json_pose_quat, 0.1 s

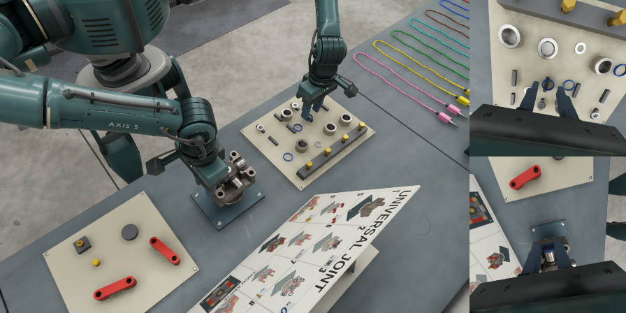R 476 -57 124, 1 0 -100, -100 -1 -1, 26. L 426 345 38, 0 0 -100, -1 -100 0, 36. Base. Camera 761 -211 716, -43 35 -83, 62 78 1
{"right": {"position": [0.476, -0.057, 0.124], "rotation": [0.003, -0.711, 0.703, -0.003], "gripper": 0.026}, "left": {"position": [0.426, 0.345, 0.038], "rotation": [0.001, -1.000, 0.007, 0.001], "gripper": 0.036}, "base": [0.000, 0.000, 0.000]}

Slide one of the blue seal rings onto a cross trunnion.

{"right": {"position": [0.476, -0.053, 0.123], "gripper": 0.022}, "left": {"position": [0.426, 0.345, 0.032], "rotation": [-0.001, -1.000, 0.007, 0.002]}}
